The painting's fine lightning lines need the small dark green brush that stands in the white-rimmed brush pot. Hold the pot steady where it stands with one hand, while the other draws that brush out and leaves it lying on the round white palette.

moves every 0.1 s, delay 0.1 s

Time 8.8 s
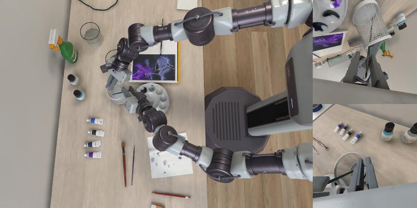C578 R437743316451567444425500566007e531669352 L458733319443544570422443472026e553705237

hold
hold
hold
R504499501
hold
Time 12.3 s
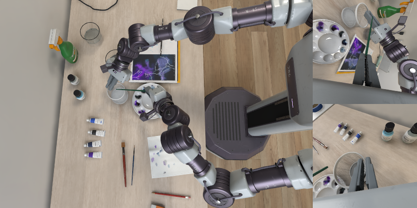C578 R437743316451567444424500566007e532669353 L482717313454564561484426565004e546692220

L504512496486512512500
L504512496486511511500
L504513496486511511500
L504514496487511511500
L504514496487512512500
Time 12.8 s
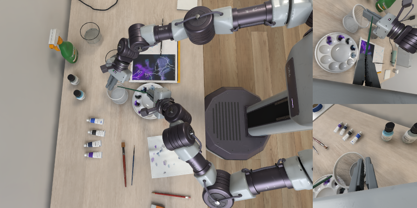C578 R437743316451567444425500566007e532669353 L483723311453568556509441580004e545690219

L504515496487512512500
L504516497487511512500
L504518497487511511500
L503521497486511511500
L503525496486512511500
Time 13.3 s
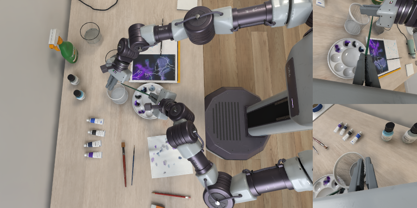C578 R437743316451567444425500566007e532669353 L485731309449571549538467587004e547691217

L504528496487511511500
L504530496489510511500
L503530496490509510500
L502525497492507507500
L502516499495504504500
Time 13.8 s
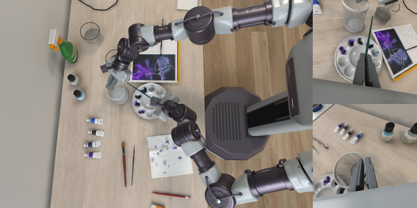C578 R437743316451567444425500566007e532669353 L486745307445571543557494582004e550694216

L501508500498502502500
hold
hold
hold
hold
hold
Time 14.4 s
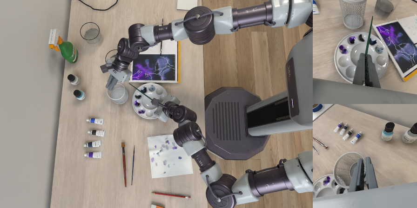C578 R437743316451567444425500566007e532669353 L486750307444571542560500580004e551695216

L501499502
hold
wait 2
L500504500
L499511500500500501500
L499519500
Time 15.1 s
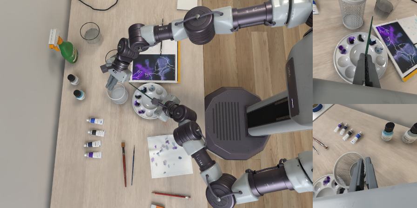C578 R437743316451567444425500566007e532669353 L486750307444571542560500580004e551695217

L499522499
L499519499500500501500
L499513499
hold
hold
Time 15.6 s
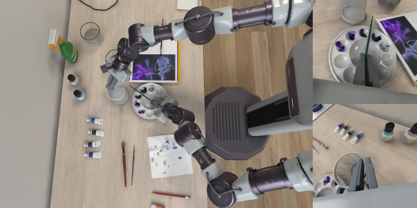C578 R437743316451567444425500566007e532669353 L485759307443571542560500580004e553698218

hold
L501500500
hold
L501500500500500500512
hold
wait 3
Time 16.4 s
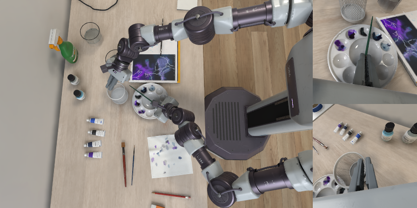C578 R437743316451567444425500566007e532669353 L486760307443570542560500580007e553699218

hold
hold
hold
R504500500500500500523 L501497500
L501493500
L501486500
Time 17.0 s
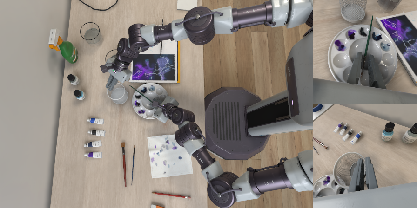C578 R437743316451567444424500565009e532669353 L486759307443570542560500580018e553699218

L501480500
R506496502e501501515 L504474498
R510491505e503502535 L509470494
R514484511e508503553 L513467491500500500540
R519477517 L515467490500500500540
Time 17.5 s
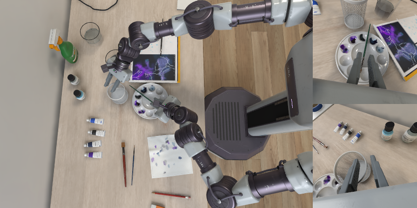C578 R438742317451567444425500566030e532670359 L488748306443570542560500580018e552696215

R522472520 L515469490500500500540
R523467521 L514473490500500500536
R523465520 L512478492
R521466519 L508485494
R518470516499499500525 L505490497
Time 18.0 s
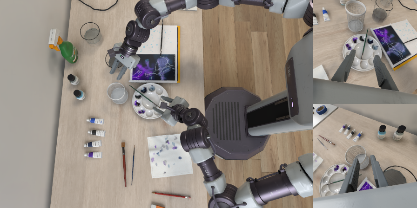C578 R447727328451567445425499566030e540669388 L494735301443570543560500580055e551690208

R513478512
R508487507
R504494502
L501499499
hold
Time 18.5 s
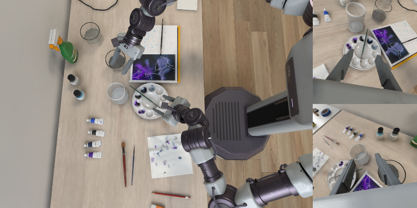C578 R452720333451567444424500566055e544665397 L495734301443570542560500580060e550689208

hold
hold
hold
hold
hold
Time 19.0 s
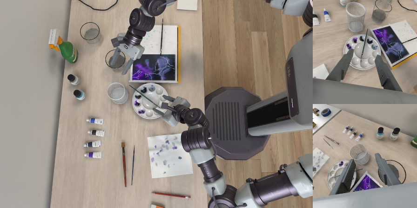C578 R452720332451567444424500565055e544665397 L495734301443570543560500580060e550689208

hold
hold
hold
hold
hold
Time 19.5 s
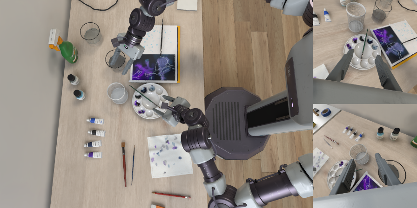C578 R452720332451567444424500565055e544665397 L495734301443570543560500580060e550689208

done
